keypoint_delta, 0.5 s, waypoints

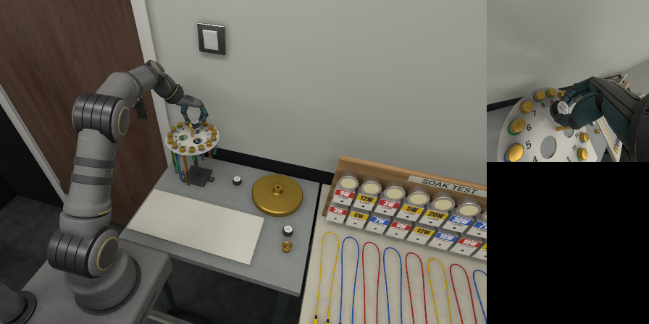R -156 605 831, 0 100 1, 98 0 22, 23, tips 13 21 104, 21 56 105, 6 57 105. Base. Camera 847, 1 69 72, 100 -1 0

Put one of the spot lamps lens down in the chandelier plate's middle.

R501501500512500502484501495t502518494i498491497m500492497 B500500500
